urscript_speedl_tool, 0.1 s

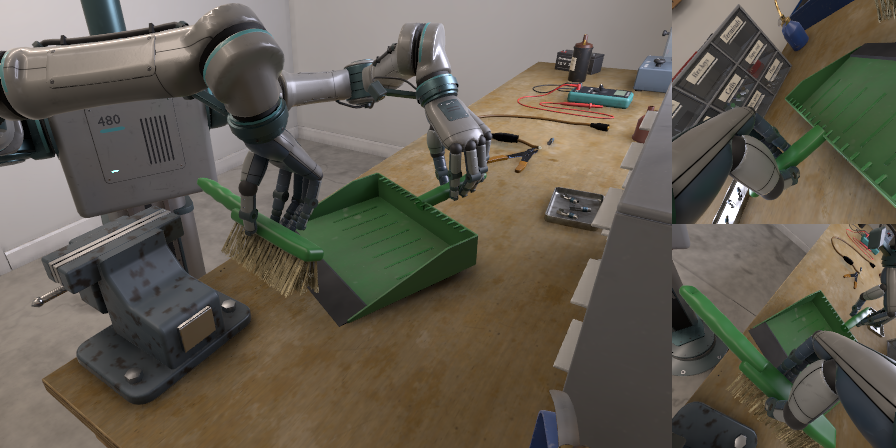R -97 301 537, -24 95 -21, 59 31 74, 31, tips 15 20 122, 21 67 123, 4 65 123, -12 62 119, -28 62 108. L 171 325 672, 10 99 -2, -35 6 94, 17, tips 15 -30 122, 21 -62 123, 4 -61 123, -12 -58 120, -27 -59 108. Camera 395, -2 50 87, 100 3 0

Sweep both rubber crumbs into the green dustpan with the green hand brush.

speedl(in_tool([0.000, 0.000, 0.000, 0.00, 0.00, 0.00]), a=5) # right
rq_move(211) # right
set_thumb([0.000, 0.000, 0.000]) # right
set_index([0.000, 0.000, 0.000]) # right
set_middle([0.000, 0.000, 0.000]) # right
set_ring([0.000, 0.000, 0.000]) # right
set_little([0.000, 0.000, 0.000]) # right
speedl(in_tool([0.000, 0.000, 0.000, 0.00, 0.00, 0.00]), a=5) # left
rq_move(250) # left
set_thumb([0.000, 0.000, 0.000]) # left
set_index([0.000, 0.000, 0.000]) # left
set_middle([0.000, 0.000, 0.000]) # left
set_ring([0.000, 0.000, 0.000]) # left
set_little([0.000, 0.000, 0.000]) # left
